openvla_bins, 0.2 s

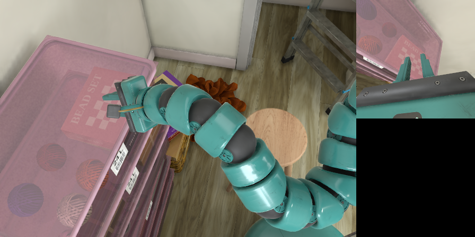R -154 -33 740, -71 -3 70, -26 -91 -31, 24. Camera 1773, -8 -49 -87

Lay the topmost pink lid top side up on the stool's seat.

139 146 129 152 112 126 56
